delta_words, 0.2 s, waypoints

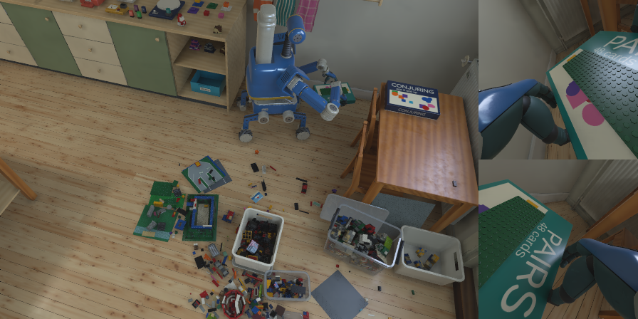R 812 1830 1927, -18 98 11, 98 19 -3, 59, tips 9 11 124, 20 85 125, 4 84 125. L 786 1829 2156, 1 99 -12, -99 -1 -16, 59, tips 12 -11 124, 18 -86 125, 4 -84 125. Base. Camera 2138, 1 80 60, 100 -1 0

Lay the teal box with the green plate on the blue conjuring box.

R left 1 up 3 away 5 tipaway 0 open 1t507500500i501499500m500499500 L left 1 up 2 near 5 cw 1 close 1t503500500i503503500m500500500 B497496484
